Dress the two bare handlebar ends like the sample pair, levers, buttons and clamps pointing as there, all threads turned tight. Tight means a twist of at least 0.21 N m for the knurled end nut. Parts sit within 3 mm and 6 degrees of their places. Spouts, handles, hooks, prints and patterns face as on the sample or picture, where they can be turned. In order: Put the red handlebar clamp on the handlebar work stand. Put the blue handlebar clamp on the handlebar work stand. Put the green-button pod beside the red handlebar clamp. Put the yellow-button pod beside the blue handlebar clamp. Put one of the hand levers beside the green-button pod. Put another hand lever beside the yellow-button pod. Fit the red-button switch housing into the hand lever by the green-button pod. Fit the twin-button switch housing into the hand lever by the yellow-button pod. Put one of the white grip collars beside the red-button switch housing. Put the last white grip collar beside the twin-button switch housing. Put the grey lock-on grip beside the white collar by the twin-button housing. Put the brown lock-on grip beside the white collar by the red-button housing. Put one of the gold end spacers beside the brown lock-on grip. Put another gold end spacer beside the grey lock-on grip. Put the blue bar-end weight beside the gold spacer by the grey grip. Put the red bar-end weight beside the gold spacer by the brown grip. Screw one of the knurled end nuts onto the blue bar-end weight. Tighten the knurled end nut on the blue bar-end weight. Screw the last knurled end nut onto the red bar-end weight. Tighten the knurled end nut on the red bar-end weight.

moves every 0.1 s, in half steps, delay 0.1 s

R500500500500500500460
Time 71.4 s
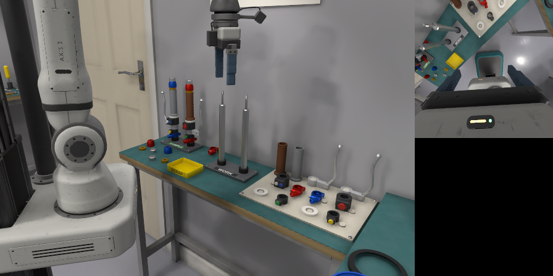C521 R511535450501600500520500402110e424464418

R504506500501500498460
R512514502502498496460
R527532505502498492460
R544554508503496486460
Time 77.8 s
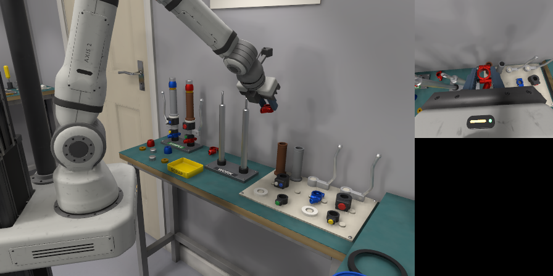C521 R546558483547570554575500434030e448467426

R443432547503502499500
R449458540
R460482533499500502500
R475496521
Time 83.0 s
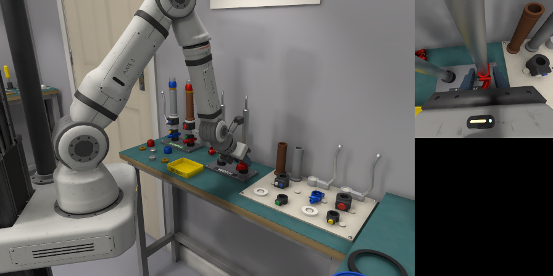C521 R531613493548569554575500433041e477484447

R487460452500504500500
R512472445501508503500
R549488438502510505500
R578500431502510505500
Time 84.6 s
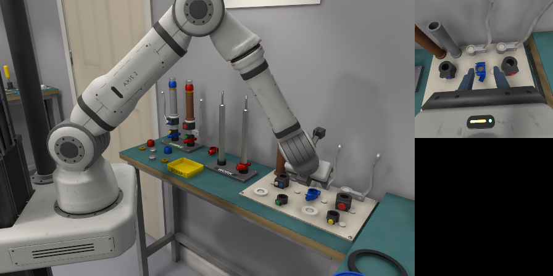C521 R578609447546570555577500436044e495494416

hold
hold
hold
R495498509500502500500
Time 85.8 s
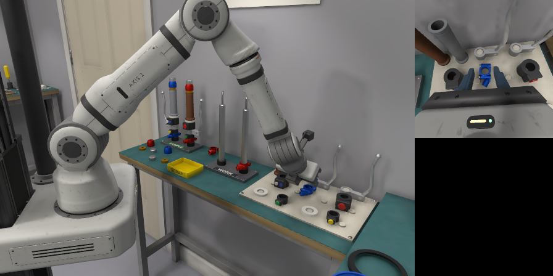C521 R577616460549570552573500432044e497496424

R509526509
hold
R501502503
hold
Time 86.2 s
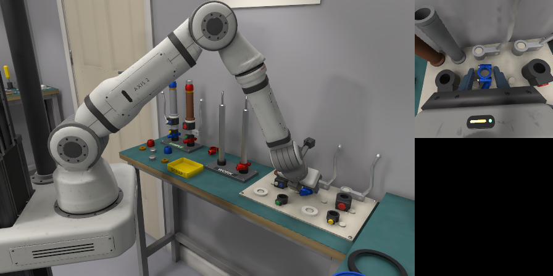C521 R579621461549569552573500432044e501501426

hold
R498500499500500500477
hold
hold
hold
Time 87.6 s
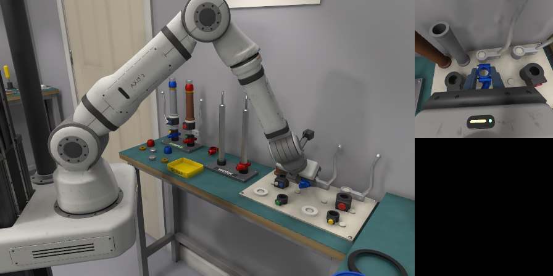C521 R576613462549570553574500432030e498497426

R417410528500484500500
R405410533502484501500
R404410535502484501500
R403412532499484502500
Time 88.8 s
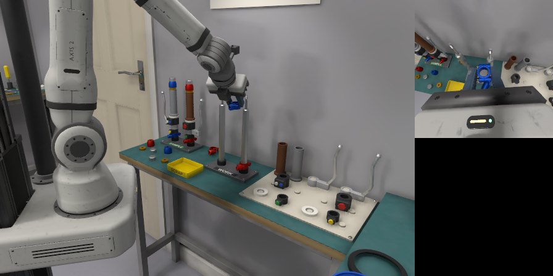C521 R520557488531570564590500456030e433464422

R469436595503500499500
R479458582503502499500
R482478563
R488492539500502500500
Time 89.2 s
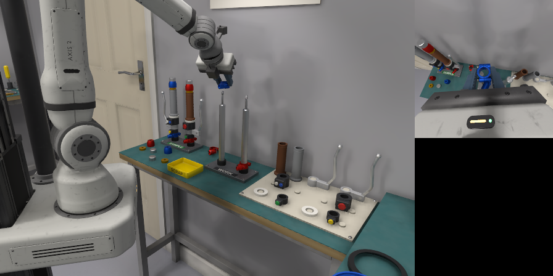C521 R514546507532570564590500455030e427464421

R494498520500502500500
R498500508
R499500502
hold
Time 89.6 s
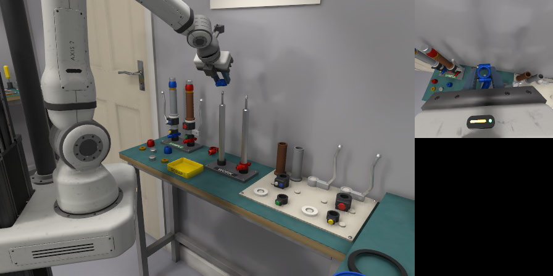C521 R513546511533570564589500454030e428464422

hold
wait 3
R500512500500498500500
R501526498500496500500
R501548498500494500500
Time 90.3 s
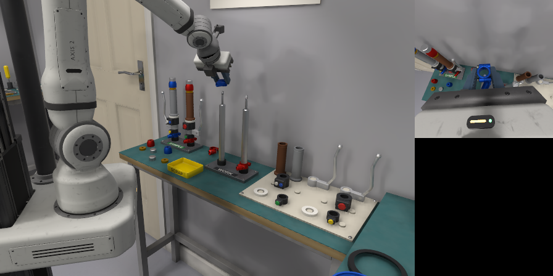C521 R513547511532570564589500455030e428464422

R499562497500494500500
R501558498500496500500
R501544498
R499532497
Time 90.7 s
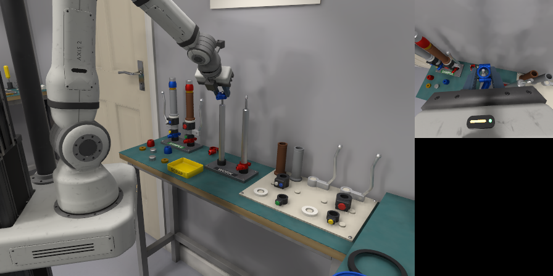C521 R513558510530570566591500459030e434464426

R498528499
R500536500
R499554497
R500572496497502501500
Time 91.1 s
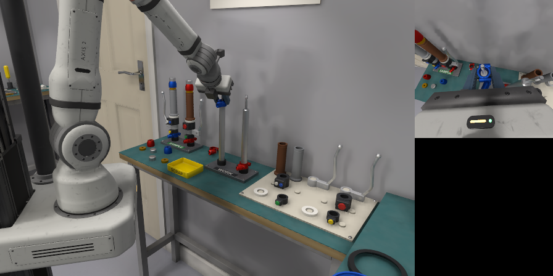C521 R513565511530569566591500459030e438465429

R500582496
R500588496497504501500
R500590496497506501500
R500590496498510499500
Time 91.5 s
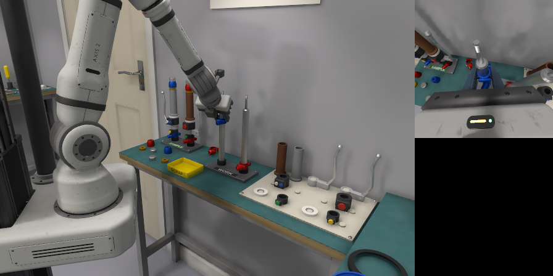C521 R513581511530569565591500458030e448469437

R500590496500516500500
R500592496500520500500
R500590496498524499500
R500578496497524501500
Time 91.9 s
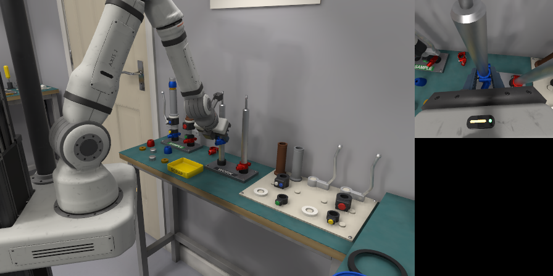C521 R513601511537569562586500449030e461476449

R500560496499522502500
R500538496500514500500
R500520496
R500508496
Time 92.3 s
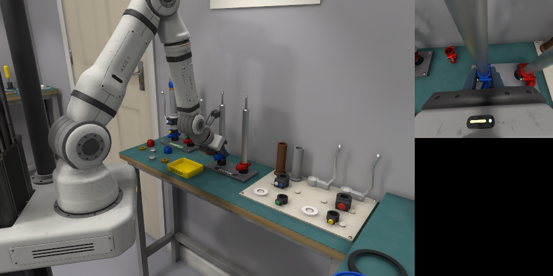C521 R513614511546569556578500437030e467484460

hold
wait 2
R500500500500500500500
hold
hold
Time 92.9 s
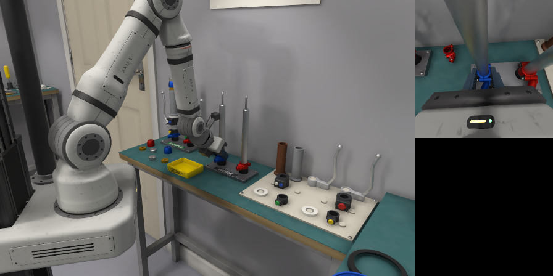C521 R513615511546569556578500437030e468485461

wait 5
R500500500500500500511
hold
hold
hold
hold
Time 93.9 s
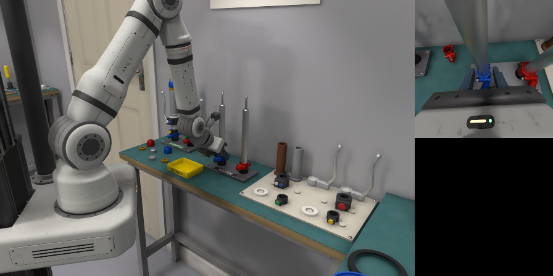C521 R513615511546569556578500437041e468485461

hold
R494490490
R488480480
R478466470
R474460463499500502503
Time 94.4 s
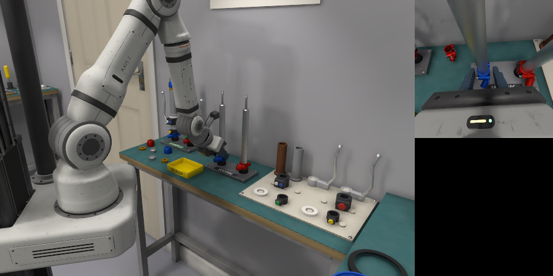C521 R512613509546569556578500437041e467483459

R492466457
R515478451
R547496442501498503500
R572508430503496504500
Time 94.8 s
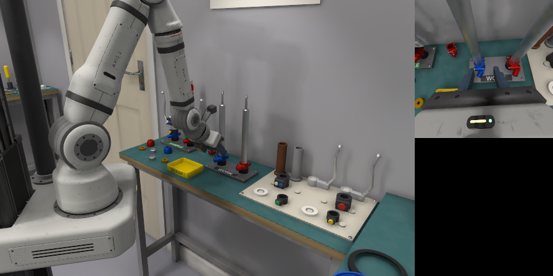C521 R510606500545570556578500437044e462477450

R590510421504494500500
R597504421506494497500
R601502423507494495500
R600502424510492494500
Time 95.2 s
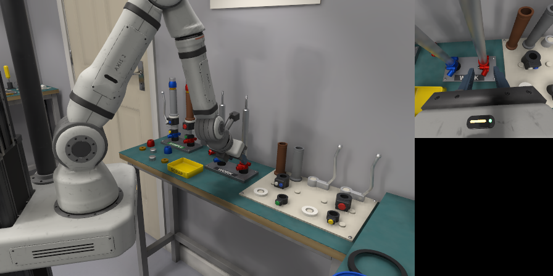C521 R528608483542568560580503440044e475480438

R584500411508492493500
R566500395506492494500
R546500389503490495500
R535504394500490496500
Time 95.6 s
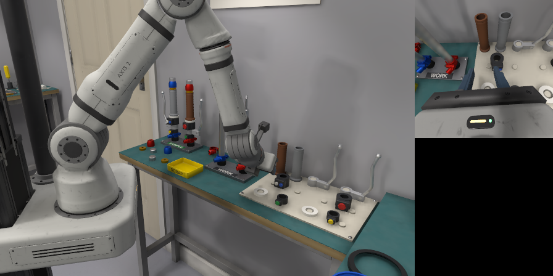C521 R546608464541562566584503445044e486486423

R523504415497488496500
R515504438499488497500
R509502462498492499500
R504500480500496500500
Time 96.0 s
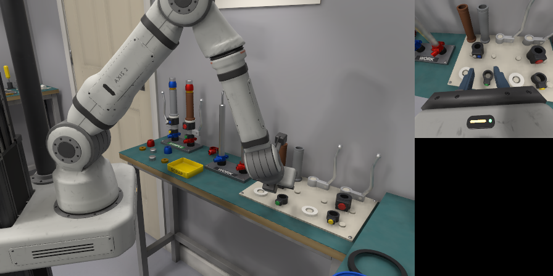C521 R552609445537561570588500453044e490489409

hold
hold
R500500500
hold
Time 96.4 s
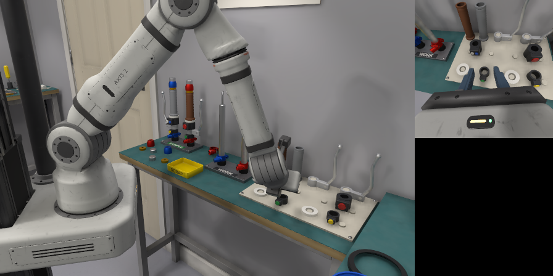C521 R553609442535561570589500455044e490490408

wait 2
R501506503
R502516508498498499500
R506530514
R508538518500498500500
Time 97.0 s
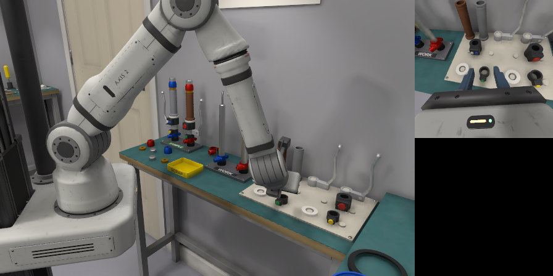C521 R553611443535562570589500455044e492491408

R508542518
R508540518
R506530514
R504518509
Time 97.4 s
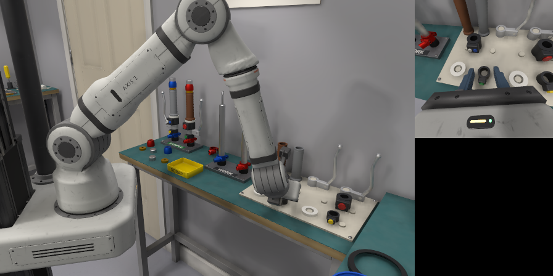C521 R555619447535562571590500456044e498497410

R501508503
hold
hold
hold
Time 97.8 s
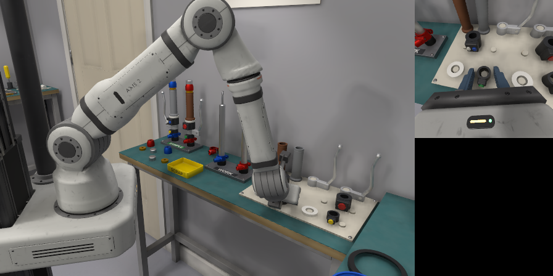C521 R555622448535562571590500456044e500499410

R500500500500500500476
hold
hold
hold
hold
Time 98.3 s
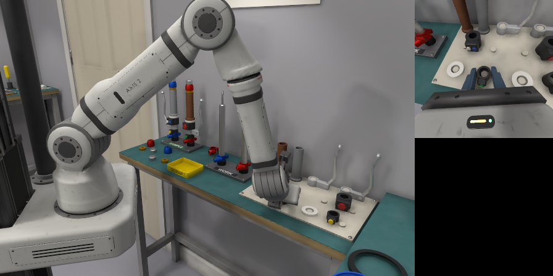C521 R555622448535562571590500456031e500500410

hold
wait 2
R500488500
R500472500
R496450507
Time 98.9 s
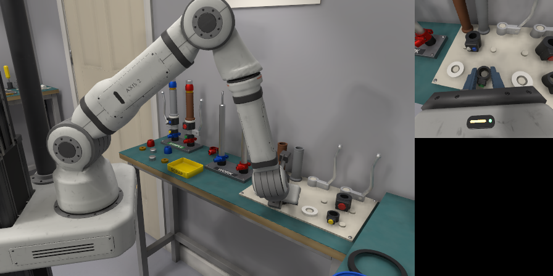C521 R555621448535562571590500456030e500499410

R492430514500498500500
R486412531
R478400545499498502500
R473394554
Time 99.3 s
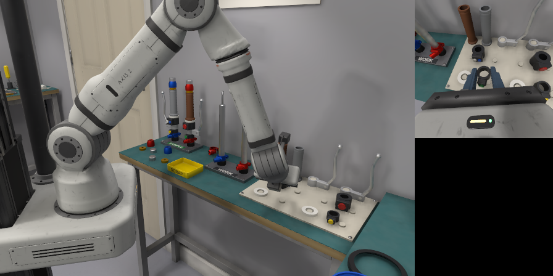C521 R554607451534562571590500456030e490489413

R472392556502498501500
R474392556
R473394558
R470394559
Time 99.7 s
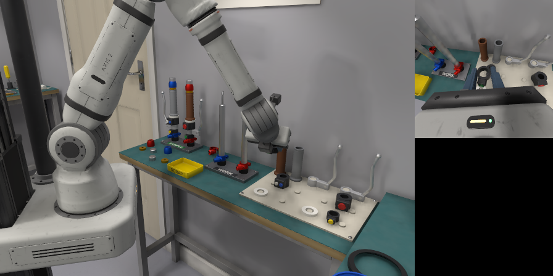C521 R548584463533562571590501457030e470475420

R469396558501500498500
R469396561501502498500
R469400563503502499500
R464414567503502499500
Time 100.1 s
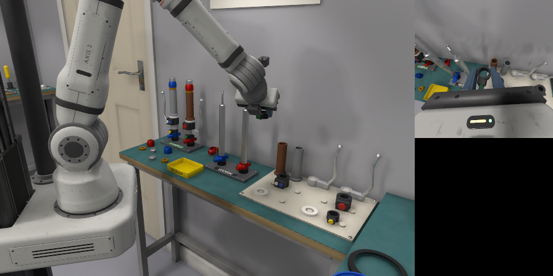C521 R541561476534562571590500456030e449467423

R464434567503502499500
R469464561
R476492548500498500500
R484504530
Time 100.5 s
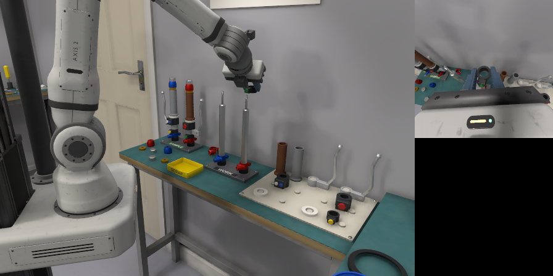C521 R534547490536561571589500455030e437465423

R491504516499498502500
R495502504
R499502502
hold
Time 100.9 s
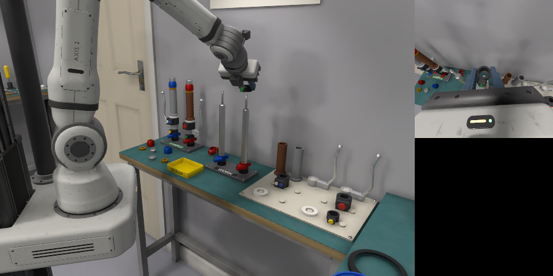C521 R532548494534562571590500456030e437465423

hold
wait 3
R500510500
R500524500
R500544500
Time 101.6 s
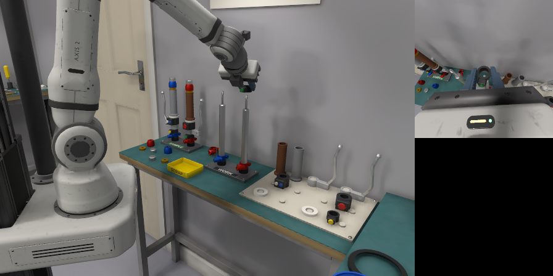C521 R532549494534562571590500456030e437465424

R500556500498502499500
R500554500
R498542499
R498532499
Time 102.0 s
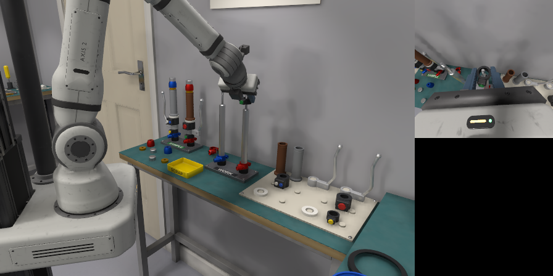C521 R532559495535562570590500455030e443466426

R501530498
R500544500
R501564498
R499580497
